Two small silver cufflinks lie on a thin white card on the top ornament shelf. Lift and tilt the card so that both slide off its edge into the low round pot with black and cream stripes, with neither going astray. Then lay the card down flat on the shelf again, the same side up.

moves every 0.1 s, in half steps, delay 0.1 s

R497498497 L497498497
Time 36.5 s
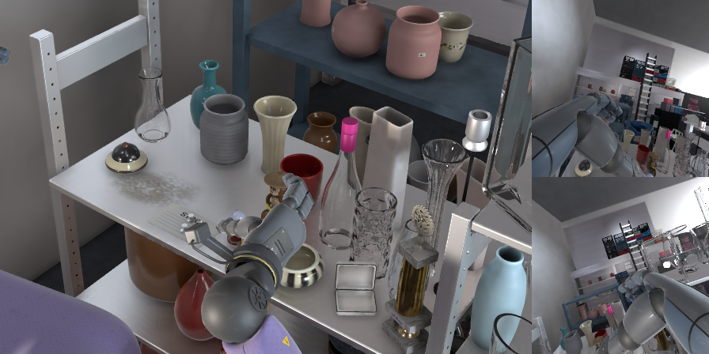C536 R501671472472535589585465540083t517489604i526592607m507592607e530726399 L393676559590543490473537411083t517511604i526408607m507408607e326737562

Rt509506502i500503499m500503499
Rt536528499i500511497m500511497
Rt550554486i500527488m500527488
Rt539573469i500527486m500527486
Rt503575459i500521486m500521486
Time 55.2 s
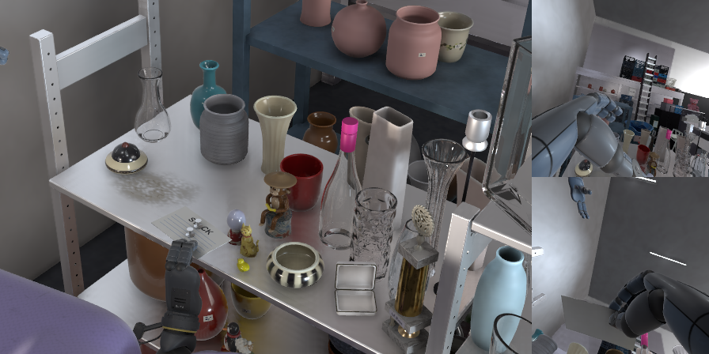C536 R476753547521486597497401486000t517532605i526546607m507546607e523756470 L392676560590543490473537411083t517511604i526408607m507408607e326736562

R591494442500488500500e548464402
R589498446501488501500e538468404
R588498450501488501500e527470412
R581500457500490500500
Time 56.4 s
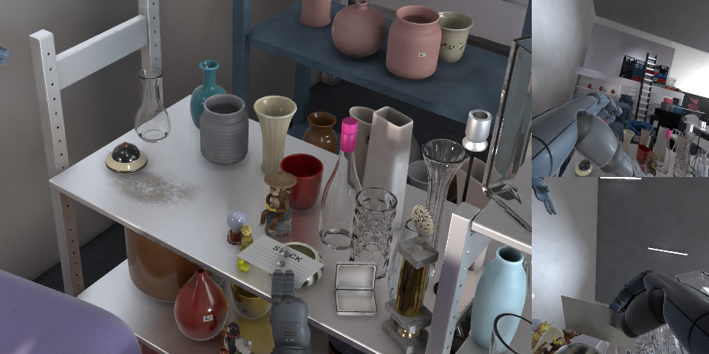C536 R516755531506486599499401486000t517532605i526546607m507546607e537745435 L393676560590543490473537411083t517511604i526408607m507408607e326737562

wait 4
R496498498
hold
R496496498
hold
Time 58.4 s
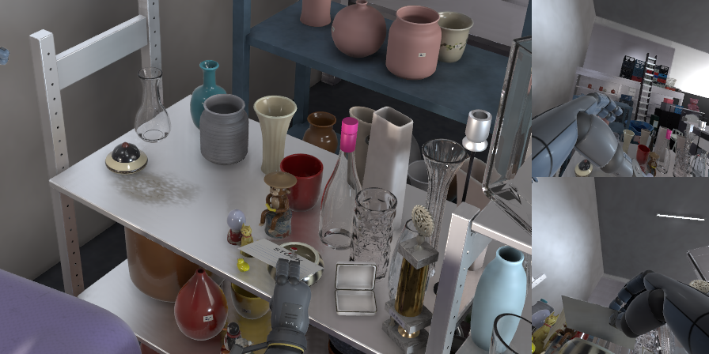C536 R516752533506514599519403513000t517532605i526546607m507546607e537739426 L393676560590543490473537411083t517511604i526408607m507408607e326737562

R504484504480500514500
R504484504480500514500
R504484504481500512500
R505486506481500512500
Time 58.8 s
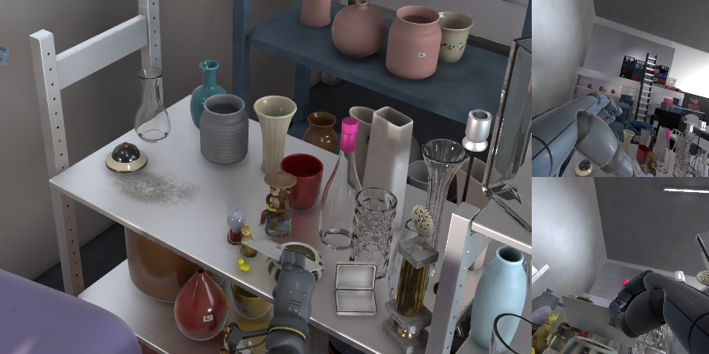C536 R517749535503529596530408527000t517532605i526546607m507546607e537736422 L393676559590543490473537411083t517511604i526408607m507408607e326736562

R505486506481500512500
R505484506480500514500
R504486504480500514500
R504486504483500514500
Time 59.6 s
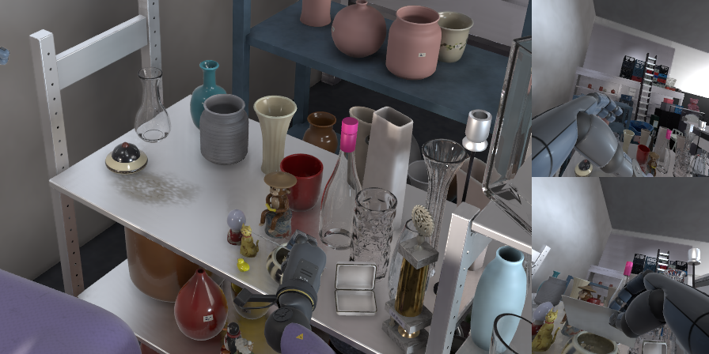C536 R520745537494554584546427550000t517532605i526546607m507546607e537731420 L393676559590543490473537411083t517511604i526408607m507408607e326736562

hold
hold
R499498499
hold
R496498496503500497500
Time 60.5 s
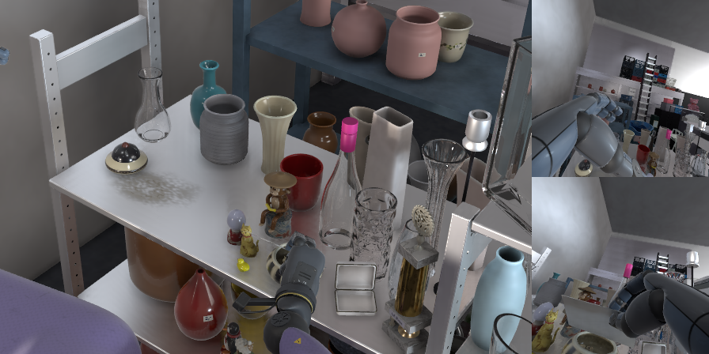C536 R519745536496549587542422546000t517532605i526546607m507546607e537732419 L393676559590543490473537411083t517511604i526408607m507408607e326736562

R486506483528498480500
R484506482530498480500
R481506482529498481500e504508513
R475506482529498478500
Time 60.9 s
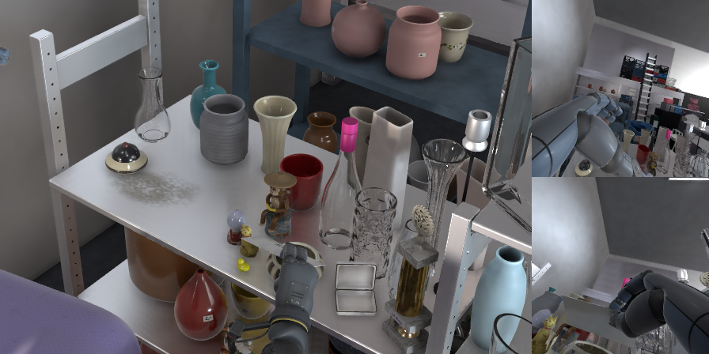C536 R517747533502530595529409529000t517532605i526546607m507546607e537736419 L393676559590543490473537411083t517511604i526408607m507408607e326736562

R469506482529500478500
R455510484528500480500
R438510490528502480500
R420508509522506482500
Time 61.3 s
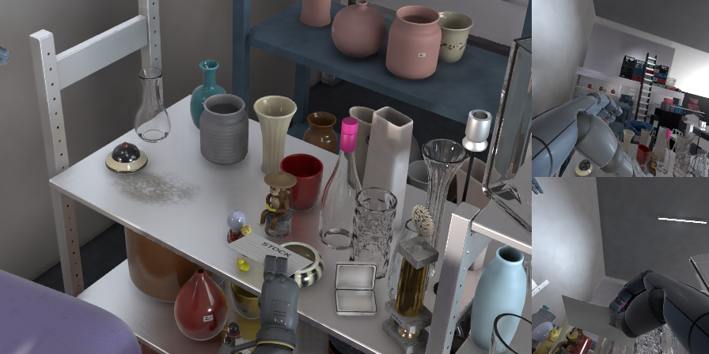C536 R509748530505509599513401508000t517532605i526546607m507546607e537739424 L393676559590543490473537411083t517511604i526408607m507408607e326736562

R410506527515510486500e492526606
R405504539510512490500
R405504548507512493500
R405506551507512493500e458540619
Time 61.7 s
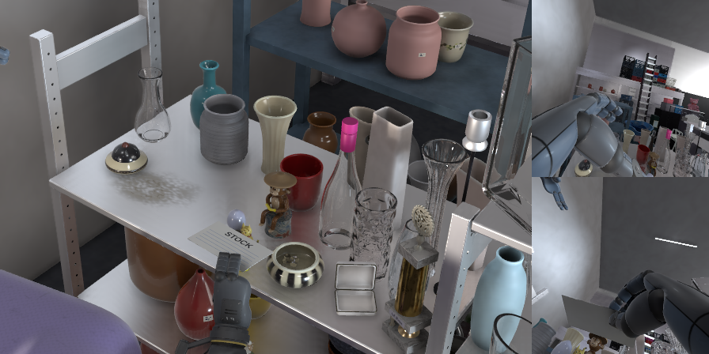C536 R490750537513498599504400497000t517532605i526546607m507546607e536745445 L393676560590543490473537411083t517511604i526408607m507408607e326736562

R411508551506514495500e448536614
R422516551504512496500e440538600
R432524553504510496500e438538583
R444534555502510496500e438536569
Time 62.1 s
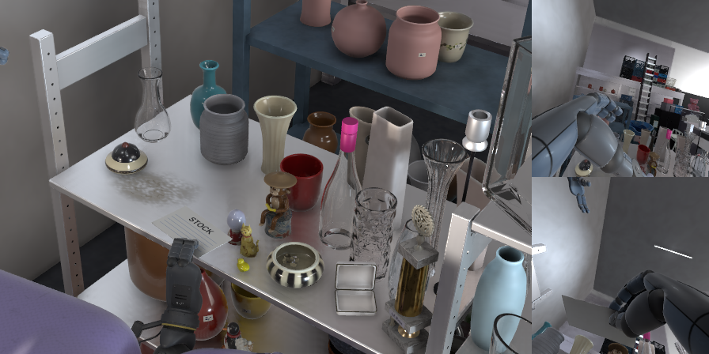C536 R472754550522493597500400493000t517532605i526546607m507546607e525754470 L392676560590543490473537411083t517511604i526408607m507408607e326736562

R454538557500510497500e439534557
R462540553500508500500e440532548
R469538546499506501500e448526538
R479532530497504500500
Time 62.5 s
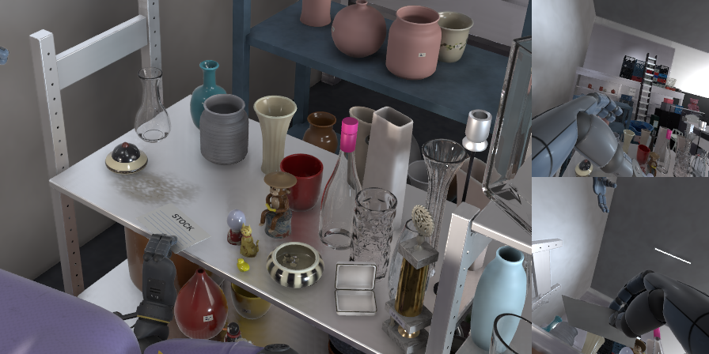C536 R463763563529493595498400493000t517532605i526546607m507546607e511762483 L392676560590543490473537411083t517511604i526408607m507408607e326736562

R488526514494502500500
R497522503493500501500
R501522499494500503500
R501518499494500503500
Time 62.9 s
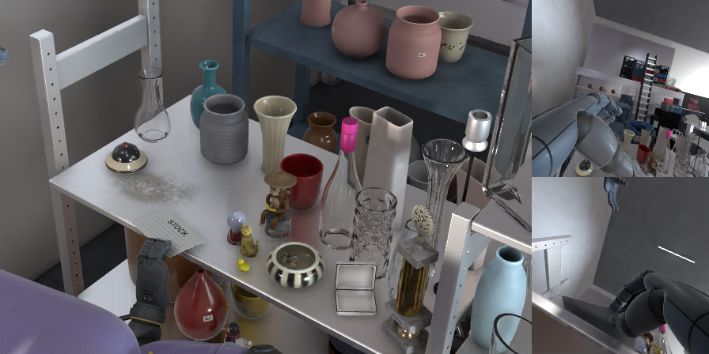C536 R461769566531497595499400497000t517532605i526546607m507546607e505765486 L392676560590543490473537411083t517511604i526408607m507408607e326736562

R500514497496500501500
R500508497497500500500
hold
hold
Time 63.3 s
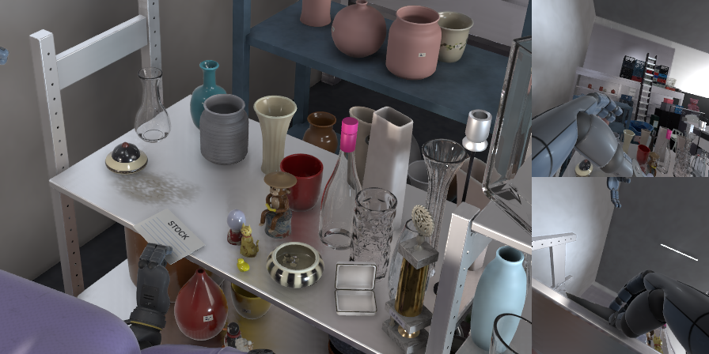C536 R461773567531500595500400500000t517532606i526546607m507546607e504767485 L392676560590543490473537411083t517511604i526408607m507408607e326736562

hold
hold
hold
R503498494
hold
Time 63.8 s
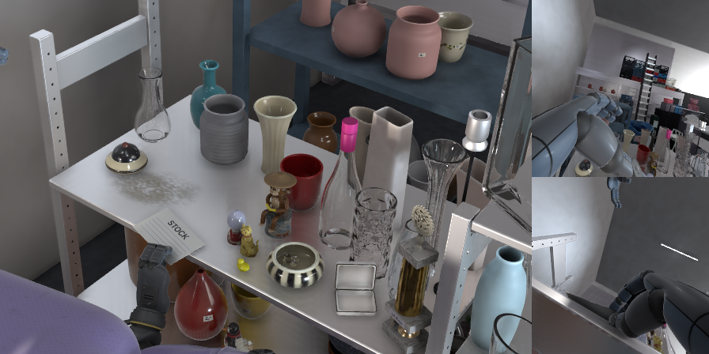C536 R461773567531500595500400500000t517532606i526546607m507546607e505767485 L392676560590543490473537411083t517511604i526408607m507408607e326736562

hold
R502498496
hold
Rt501506499i500495498m500497499
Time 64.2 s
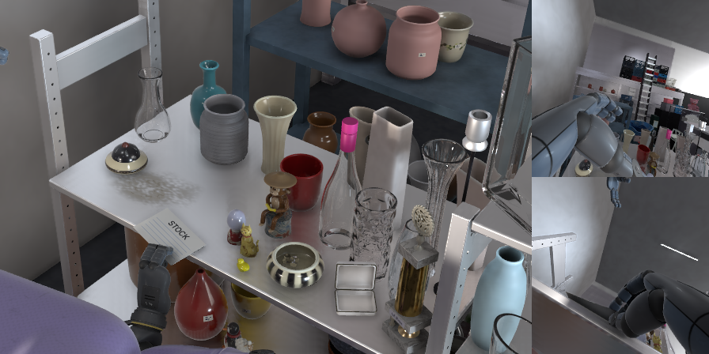C536 R461773566531500595500400500000t517532606i526546607m507546607e505767485 L392676560590543490473537411083t517511604i526408607m507408607e326736562

R500494497t500502500i500498500m500499500
R500492497t500499500i500501500m500501500
R502492496t500497500i500504500m500504500
R500496494t500495499i500505499m500505499
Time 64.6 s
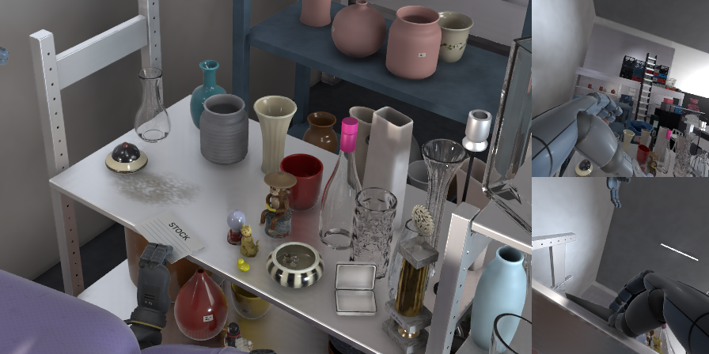C536 R461772566531500595500400500001t517530606i526546607m507546607e505767485 L392676560590543490473537411083t517511604i526408607m507408607e326736562

R492498494499502501500t500484499i500518499m500514499
R480500491494506503500t500486500i500517500m500517500
R465504486491510503500e473510515
R452508484489514505500t500496500
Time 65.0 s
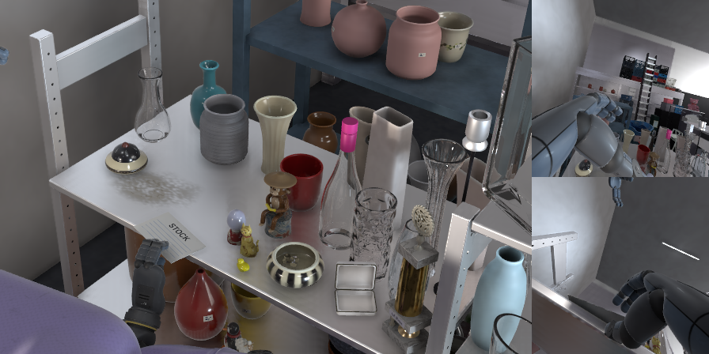C536 R458772565534503594501400503030t517517606i526562607m507562607e504768486 L392676560590543490473537411083t517511604i526408607m507408607e326736562

R458512487487514507500e459532509
R472518493487514507500e463542496
R492518500489514505500e471536492
R504516507491510503500e479526492
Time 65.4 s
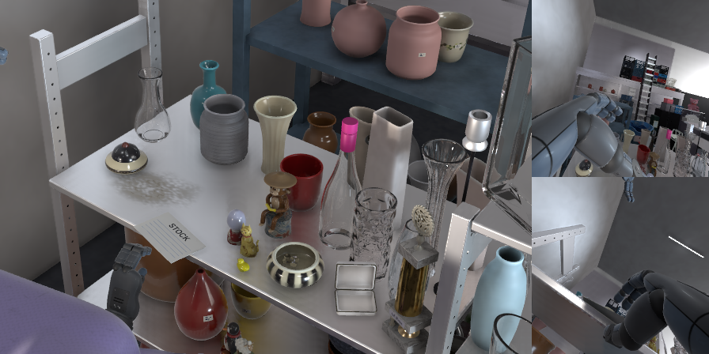C536 R450777564543514589506401513036t517515606i526566607m507566607e496774487 L392676560590543490473537411083t517511604i526408607m507408607e326736562

R514508517496506501500e490516493
R519498523
R520492525
R522490523
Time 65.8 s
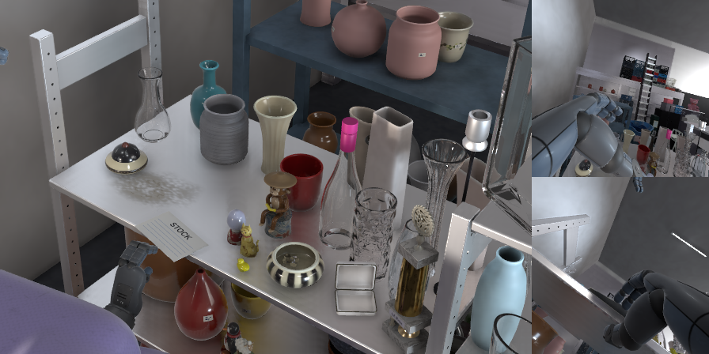C536 R454778569547517587508402516036t517515606i526566607m507566607e493778486 L392676560590543490473537411083t517511604i526408607m507408607e326736562

R523492525
R520494525
R516496520
R512496513
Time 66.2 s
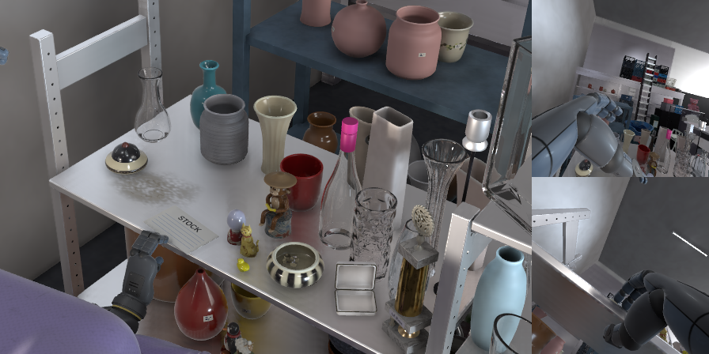C536 R458778575546517587508401515036t517515606i526566607m507566607e494776487 L392676560590543490473537411083t517511604i526408607m507408607e326736562

R508498506
hold
hold
hold
R498496489t500488500i500512500m500511500
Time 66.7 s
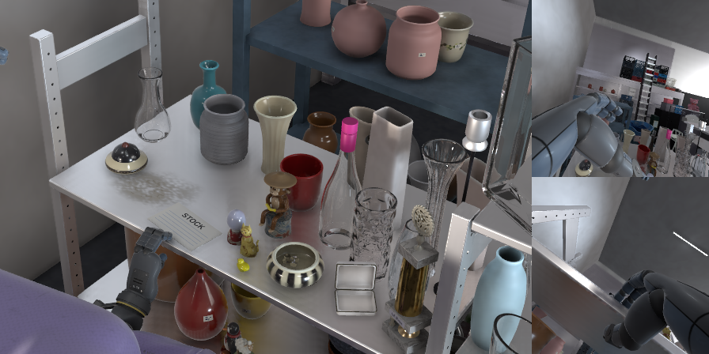C536 R459778576546517587508401515036t517515606i526566607m507566607e494776487 L392676560590543490473537411083t517511604i526408607m507408607e326736562

R491494478i500515499m500512500
R483492464t500490500i500511500e506502495
R480488450497500503500i500504500e510502493
R488482435490500507500e525502482
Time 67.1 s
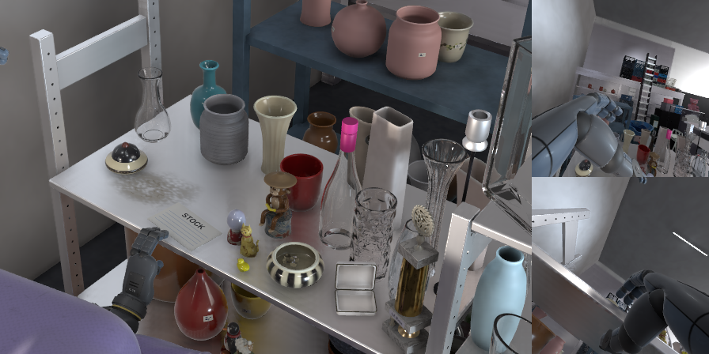C536 R457777573546517587508402516058t517504606i526578607m507578607e494776486 L392676560590543490473537411083t517511604i526408607m507408607e326736562

R500478426483500508500e533502474
R509476428481500509500e535498473
R513480438481500509500
R511484456486502508500
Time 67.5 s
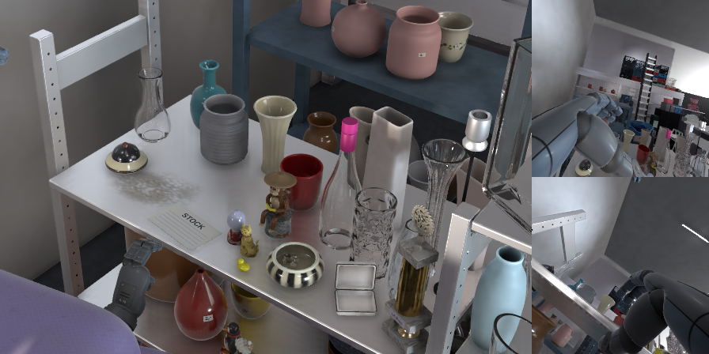C536 R456773558544529585513404526061t517502606i526578607m507578607e501776482 L392676560590543490473537411083t517511604i526408607m507408607e326736562

R505490473491502505500
R502494487
R500496494
hold
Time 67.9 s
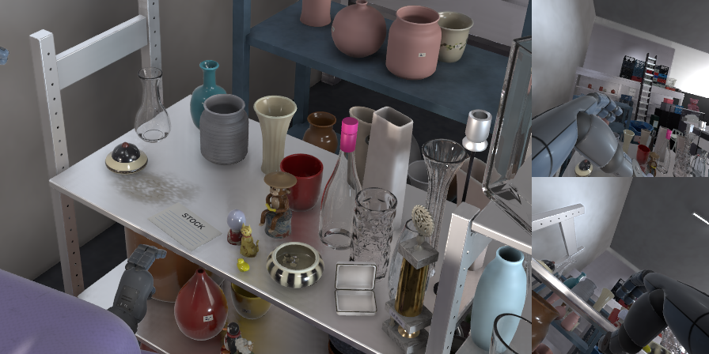C536 R457771552544538582518407533061t517502606i526578607m507578607e504776479 L392676560590543490473537411083t517511604i526408607m507408607e326736562

hold
hold
hold
hold
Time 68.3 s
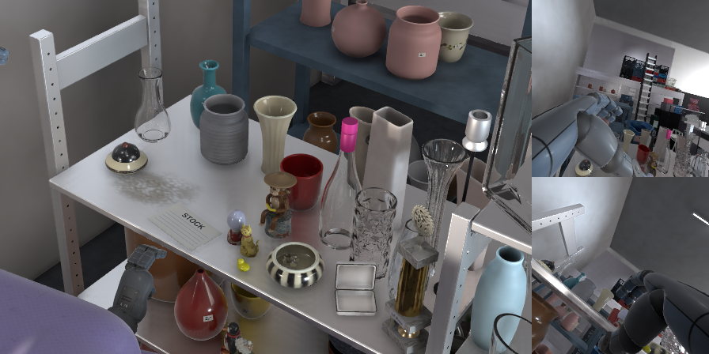C536 R457771552544538582518407533061t517502606i526578607m507578607e504776479 L392676560590543490473537411083t517511604i526408607m507408607e326736562

hold
hold
hold
hold
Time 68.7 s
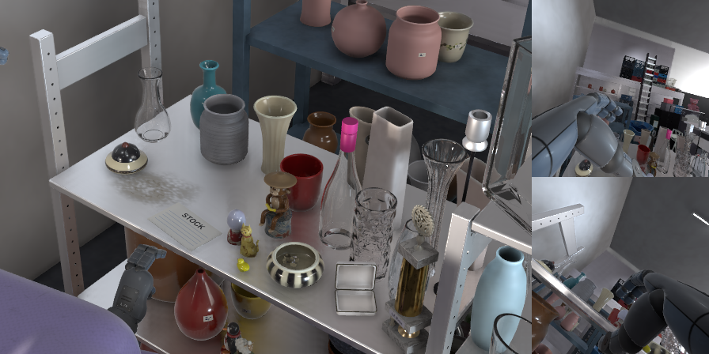C536 R457771552544537582518407533061t517502606i526578607m507578607e504776479 L392676560590543490473537411083t517511604i526408607m507408607e326736562

done
